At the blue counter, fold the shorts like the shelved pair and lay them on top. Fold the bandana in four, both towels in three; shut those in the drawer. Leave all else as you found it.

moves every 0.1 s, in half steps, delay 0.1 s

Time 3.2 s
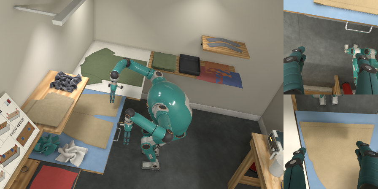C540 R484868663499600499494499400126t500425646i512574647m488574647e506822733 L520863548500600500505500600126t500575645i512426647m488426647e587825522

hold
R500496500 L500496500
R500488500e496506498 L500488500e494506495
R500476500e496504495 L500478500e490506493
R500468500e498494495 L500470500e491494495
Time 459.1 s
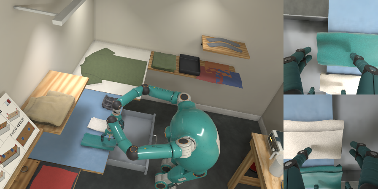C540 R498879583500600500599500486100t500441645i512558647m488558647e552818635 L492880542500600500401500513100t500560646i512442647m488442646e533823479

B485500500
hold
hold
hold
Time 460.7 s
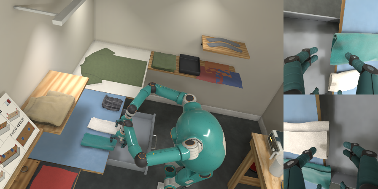C540 R510880582471596504595529487069t500454645i512540647m488540647e565818643 L503881540471596504405471513070t500546646i512459647m488458646e543824468

R512506500505500532500t500503500i500493499m500493499 L510508501507502531500t500498500i500506500m500504500
R508510501505500532500t500502500i500499500m500499500 L508510499505500532500t500498500i500502500m500501500
R504512501505500532500t500505500i500496500m500496500 L504512499505500532500t500496500i500503500m500503500
R502514502505500532500t500502500i500502500m500502500 L500512502505500532500t500490499i500506499m500507500
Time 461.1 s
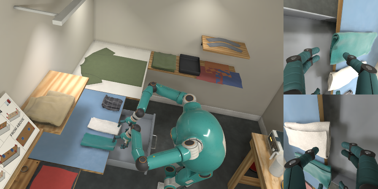C540 R512882583446584508583554489059t500460645i512536646m488536646e567821648 L505883540446584507417446511060t500541646i512464647m488463646e546828462

R500514500505500532500 L498514502505500532500t500498500i500499500m500499500
R498516500505500532500i500502500m500502500 L498516502505500532500m500498500
R498516500505500532500 L498516500505500532500e506526499
R498514500505500532500 L499516504507500531500e497502508
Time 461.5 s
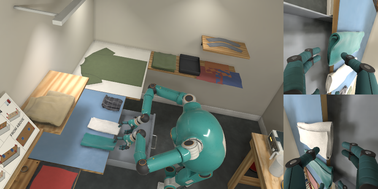C540 R511885583428569510568573491058t500462645i512537646m488537646e568827647 L504886541428569510432427510056t500537646i512464647m488464646e547834462

R498510500501500524500 L505514518505502523500e477446538
R498508502500500516500 L504510512502502516500e466394561
R500506502502500512500 L493502491500498512500e474390556
R500504500 L492500483e490440528
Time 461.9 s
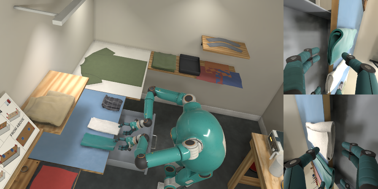C540 R511886583418557511556582492058t500462645i512537646m488537646e568831647 L505888543418556513444417508057t500538646i512463647m488464646e543823469

hold
hold
hold
hold
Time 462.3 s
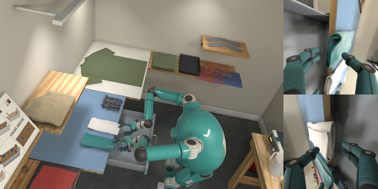C540 R511887583417554511554584493058t500462645i512537646m488537646e568832646 L503887541417554511446416507057t500538646i512463647m488464646e542815473

hold
R498500500
hold
hold
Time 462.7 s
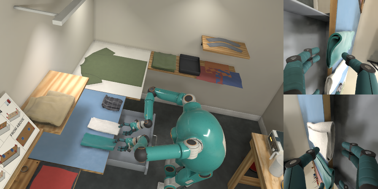C540 R511887583417554511554584493058t500462645i512537646m488537646e568832646 L503887541417555511446416507057t500538646i512463647m488464646e542815473

hold
R496498501t500505500i500495500m500495500 L496500501t500495500i500505500m500505500
R494500501 L492502501
R490500501t500505500i500495500m500495500 L488502502t500495500i500505500m500505500
R486502502t500505500i500495500m500495500 L484500502t500499500i500501500m500501500
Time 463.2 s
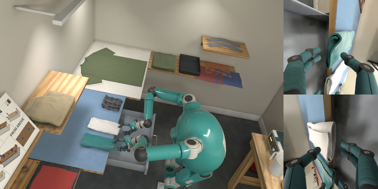C540 R510887583417554511554584493050t500466645i512533647m488533647e568832646 L502888541417555511446416507050t500534646i512467647m488467646e542815473

R484500502t500506499 L482500503t500495499i500504499m500503500
R486502502t500502500 L482500503t500497500i500503500
R486502502t500506499i500495499m500495499 L482502503t500495499i500504499m500504499
R486502502t500499500i500499500m500499500 L484502502t500500501i500501500m500501500
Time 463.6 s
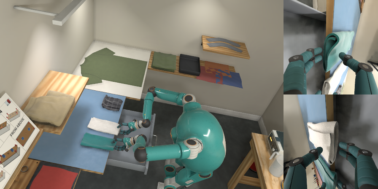C540 R506887584417554512554584493042t500470645i512529647m488529647e568832646 L498888541417555511446416507043t500530645i512470647m488470646e542815473

R488500502 L488500502t500501500
R492500501 L490500501
R496500501i500501500m500501500
R498500500
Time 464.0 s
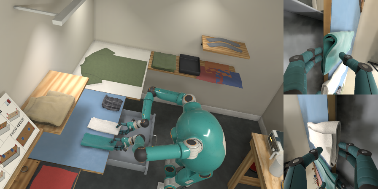C540 R504887584417554511554584493041t500470645i512528646m488528646e568832646 L496888542417555511446416507043t500530645i512471646m488470646e542816473

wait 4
L498500500
hold
hold
hold
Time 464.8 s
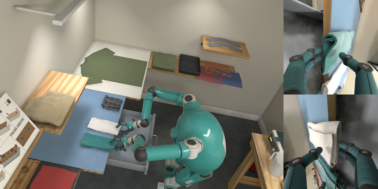C540 R504887584417554511554584493042t500470645i512529646m488529646e568832646 L496888542417555511446416507043t500530645i512471646m488470646e542816473

Rt500504500i500495500m500495500 Lt500495500i500505500m500505500
hold
Lt500495500m500505500
Rt500504500i500495500m500495500 Lt500495500i500505500m500505500
Rm500495500 Lt500495500m500505500
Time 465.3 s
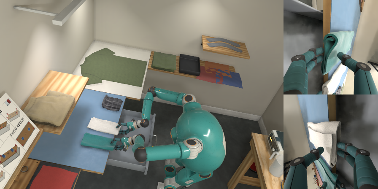C540 R504887584417554511554584493033t500474645i512524646m488524646e568832646 L496888542417555511446416507033t500525645i512475646m488475646e542816473

Rt500504500i500496500 Lt500495500i500505500m500505500
Rt500504500i500495500m500495500 Lt500495500i500505500m500505500
Rm500495500 Lt500495500i500505500m500505500
Rt500504500i500495500m500495500 Lt500495500i500505500m500505500
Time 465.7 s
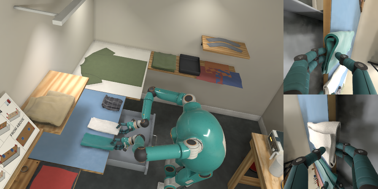C540 R504887584417554511554584493023t500478645i512519646m488519646e568832646 L496888542417555511446416507021t500519645i512481646m488481646e542816473

Ri500495500m500495500 Lt500495500i500505500m500505500
Rt500504501i500495500m500495500 Lt500495500i500505500m500505500
Rt500504501i500495500m500495500 Lt500495500i500505500m500505500
Rt500504500i500495500m500495500 Lt500494500i500505500m500505500
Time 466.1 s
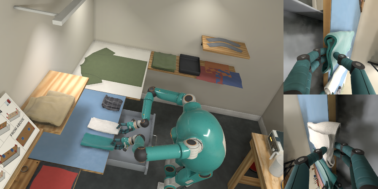C540 R504887584417554511554584493013t500483646i512513647m488512647e568832646 L496888542417555511446416507011t500514646i512486647m488487647e542816473

Rt500506500i500495500m500495500 Lt500493500i500506500m500506500
Rt500506500i500495500m500495500 Lt500497499i500506500m500506500
Rt500506500i500495500m500494500 Li500507499m500507499
Rt500507499i500494500m500493499 Li500509499m500508499
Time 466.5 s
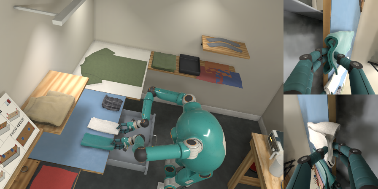C540 R504887584417554511554584493006t500486647i512509647m488509648e568832646 L496888542417555511446416507008t500515647i512489648m488490648e542816473

Rt500503499i500493500m500492499 Li500508499m500508499
Ri500492499m500491498 Li500508499m500508499
Rt500508497i500495497m500494497 Lt500492498i500505498m500505498
Rt500515495i500492496m500491496 Lt500486495i500509496m500508496
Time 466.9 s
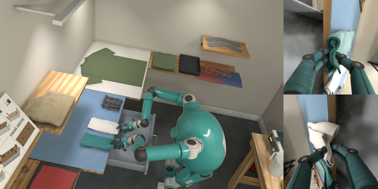C540 R504887584417554511554584493004t500485647i512506648m488507648e568832646 L496888542417555511446416507007t500517648i512492648m488493648e542816473

Rt500520492i500489494m500488494 Lt500481492i500512494m500512494
Rt500520491i500488494m500486493 Lt500480491i500514493m500514493
Lm500513494
hold
hold
Rm500486494
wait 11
R506500499500500498500 L506498499500500498500
R514500498499500496500e498492500 L514498498499500496500e500490500
R522500497499500494500 L524500497499500494500e500488498
R528502496499500492500 L530502496499500492500e501494494
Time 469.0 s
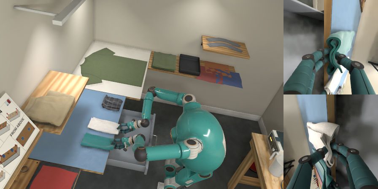C540 R506887584418556511556583492003t500486647i512506647m488507648e568830646 L498888542418556511444417508005t500515647i512493648m488494648e542814473

R532502495499500492500 L532500495499500492500e501492494
R532500495499500492500 L534500495499500492500e501492496
R532502495499500492500 L534500495499500492500e501494496
R530502496499500492500 L532500495499500492500e501496494
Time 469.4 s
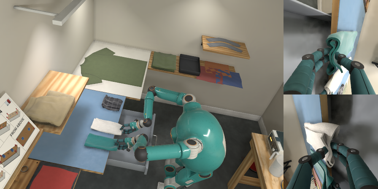C540 R512888583421560511560580492003t500487647i512506647m488507648e568830647 L504888541421561511440420508005t500515647i512493648m488494648e542813472

R532502495499500490500 L531502493499500492500e501496494
R532500495499500490500 L531502493499500490500e501492496
R532500495499500490500 L532502495499500490500e500492498
R532502495499500490500 L532502497499500490500
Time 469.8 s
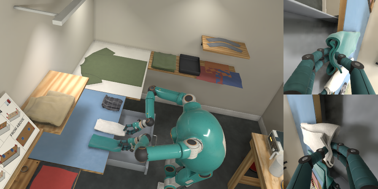C540 R519888582425566510565575491003t500487647i512506647m488507648e568830647 L511888540425566511435425509005t500515647i512493648m488493648e542812471

R530502496499502490500t500518492 L532502495498500488500
R530500496499500490500 L530500496498500488500
R532502495498500488500 L532502495497500490500
R532502495498500488500 L532502495497500490500
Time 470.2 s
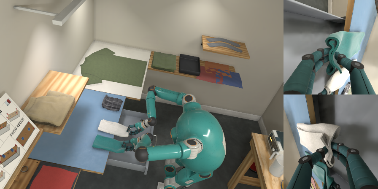C540 R527889581431572509571569490003t500487647i512506647m488508648e568830648 L519889539432572510428431510005t500515647i512492648m488493648e542811470

R532504495499500490500 L532502495499500490500e500490500
R534504495501500490500 L531502493499500490500
R534502495501500490500 L531502493499500490500
R532502495499500490500 L532504495498500488500
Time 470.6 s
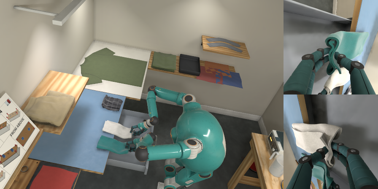C540 R533889580436577509576564490003t500487647i512506647m488508648e568830648 L526890538436576509424436511005t500515647i512492648m488493648e543810470

R524502497499500490500 L526502496499500490500
R516500498 L518502497499500494500
R508500499500500498500
L504500499
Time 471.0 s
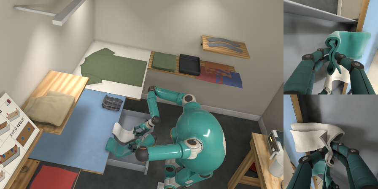C540 R539890579441581508580559489003t500487647i512506647m488508648e568830647 L531890537441581508420441511005t500514647i512492648m488493648e543810470

hold
R500500500
hold
hold
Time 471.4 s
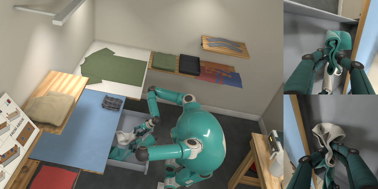C540 R539890579441581508580559489003t500487647i512506647m488508648e568830647 L532890537442581508420441511005t500514647i512492648m488493648e543810470

hold
hold
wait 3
R504500499500500498500 L504500499500500498500
R510500499499500494500 L510502499499500496500
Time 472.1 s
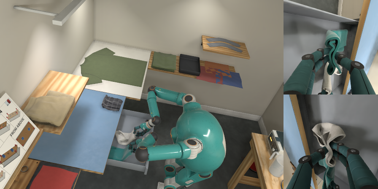C540 R539890579442581508580559489003t500487647i512506647m488508648e568830647 L532890537442581508420441511005t500514647i512492648m488493648e543810470

R516500498499500492500 L516502498499500494500
R520500497499500492500 L520502497499500490500
R522500497499500492500 L520500499499500490500e501490504
R522502497499500490500 L520500499499500490500
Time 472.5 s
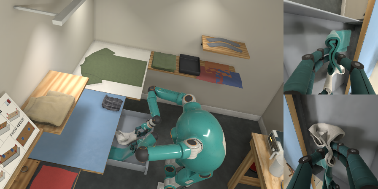C540 R543890579446584507583554489003t500487647i512506647m488508648e568830647 L535891536446584508417446512005t500514646i512492648m488493648e543810469

R520504497498502488500 L522504497497500490500
R520506497498500488500 L520506497498500488500
R520506497498500486500 L520508497498500486500
R520508497498500484500 L518510495498500484500
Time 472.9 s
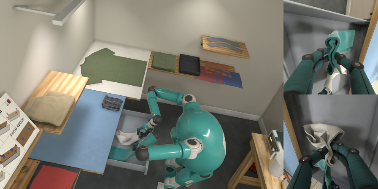C540 R548891578454588506588547488003t500488647i512506647m488508648e568830648 L540891536453588507413453512005t500514646i512492648m488493648e543808469

R518510497498500484500 L518510497498500484500
R516510498498500486500 L516510498498500486500t500483493
R514508498498500488500 L514508498498500488500
R510506499499500492500 L510506499499500490500
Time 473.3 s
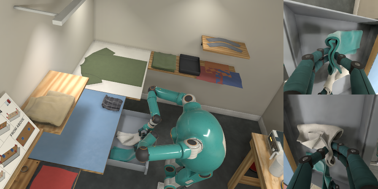C540 R552893577464593505592537487002t500488647i512506647m488508649e569831648 L544894535463593505408463513005t500514646i512492648m488493648e543809469

R504504499499500496500
R502502500500500498500
hold
hold
hold
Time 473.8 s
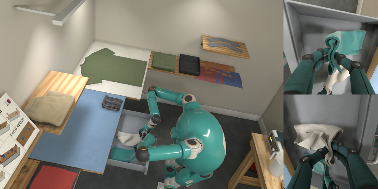C540 R553894577466594505593534487002t500488647i512506648m488508649e569831648 L545894535466594505407466513005t500514646i512492648m488492648e543809468

hold
R500504502499500496500 L502504500499498496500
R502506502499500494500 L502508498499498492500
R502508500499500492500 L502510500499500492500
R502510500499500490500 L504510499499500490500e501496504
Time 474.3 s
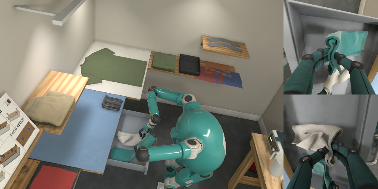C540 R553895577470595504594530487002t500488646i512507648m488508649e569832649 L545896535470595504406470513005t500514646i512492648m488492648e543809468

R502510500499500490500 L504510499499500490500
R502510500499500490500i500487494 L502508500497500490500
R502512500499500490500 L502510498497500490500
R500510500499500490500 L500510500499500490500
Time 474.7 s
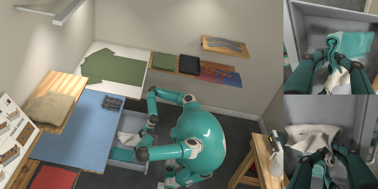C540 R554897577477597503596524486002t500488646i512507648m488508649e570832649 L546898535476597502404476513005t500514646i512492648m488492648e543809468

R500510500499500490500 L500512500501500490500
R500512500499500492500 L500510500501500492500
R498512500499500492500 L500510500499500492500
R498510500499500492500 L498512500499500492500
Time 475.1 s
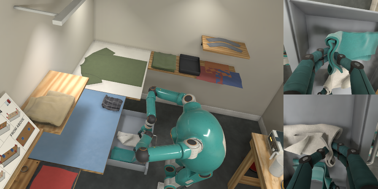C540 R554900577483599502598517486002t500488646i512507648m488508649e570833649 L546900535483598502402483513005t500513646i512491648m488492648e543810468

R498510500499500492500 L498512500499500492500
R498510500499500494500 L498510500499500494500
R498510500499500494500 L496508501499500494500
R498508500 L498506500
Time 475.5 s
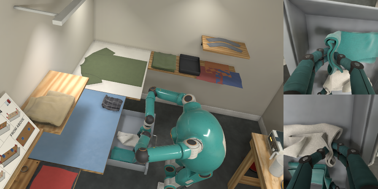C540 R554902577488599502598512486002t500488646i512507648m488508649e570834649 L546903535488599502402488513005t500513646i512491648m488492648e543811468

L500504500500500498500
hold
L500500500
hold
R500498502500498498500t500514494i500490495m500488494 L500498500500500498500t500486494i500512494m500512494
R498496502499498496500t500502497i500502498m500500497 L500496502499502496500t500497497i500501497m500500497
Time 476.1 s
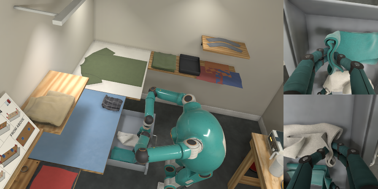C540 R553903577490599502598511486002t500488646i512507648m488508649e570834649 L546903535490599501401489513005t500513646i512491648m488492648e543812468

R498496500t500489499i500515499m500513498 L498496502t500510499i500488498m500487498
R500498498500500498500t500484499i500518499m500516498 Lt500514500i500484498m500484498
R500498498t500483500i500517499m500517499 Lt500515501i500484499m500484499
Rt500492500i500509500m500509500 Lt500508500i500491500m500491500
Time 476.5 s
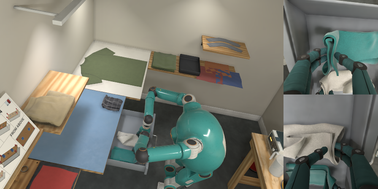C540 R553902577492600501599508487020t500480645i512518647m488517647e570834649 L546903535491600501401491514021t500521645i512482647m488482647e543812468

Ri500503500 Lt500502500i500497500
hold
Rt500501500
hold
hold
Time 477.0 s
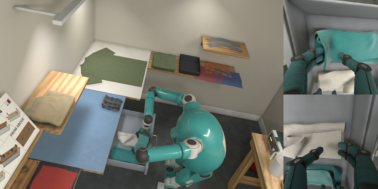C540 R553902577492600501599508487037t500472645i512526646m488526647e570834649 L546903535491600501401491514037t500527645i512474646m488474646e543812468

R500496502 L500496500
R502492502 L502490500500500498500
R502486500 L502484500
R502482498500500498500 L502482498500500498500
R502480498 L502480498
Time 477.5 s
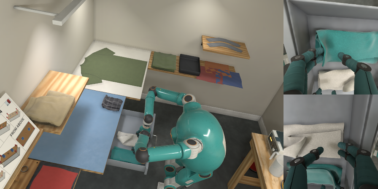C540 R554900577492600501599508487037t500473645i512526646m488526647e570832649 L546900535492600501401492514037t500527645i512474646m488474646e543810467

R504480499 L504480499498500498500
R504480499 L506480499e500480502
R504480499500502500500 L506480499
R506480499 L506480499
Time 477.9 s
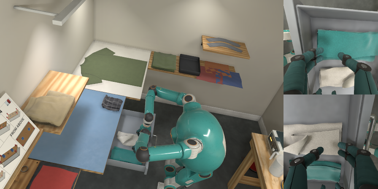C540 R554895577493600501599507487037t500473645i512526646m488526647e570830650 L547896535493600500401493514037t500527645i512474646m488474646e544806467

R508480499 L506480499
R508482501 L508482499
R506482501 L508482499
R506480499 L506480499
